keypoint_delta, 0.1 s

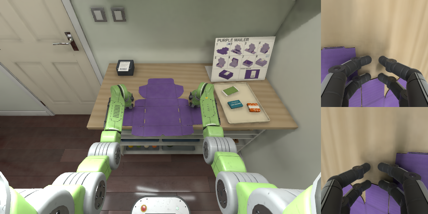R 220 739 608, -1 88 47, 2 47 -88, 12, tips 18 -14 147, 18 14 146, -18 15 146, -18 -14 147. L -207 739 595, -2 88 47, -3 -47 88, 12, tips 18 14 147, 18 -13 146, -18 -14 146, -18 14 147. Base. Head 0 53. Camera 758, 0 80 60, 100 0 0

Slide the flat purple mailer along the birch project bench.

R500504499500497503500502495t500500500i500504502m500503501r500500500 L500503499500498504500502496t500500500i500499500m500497501r500500500 B500500500
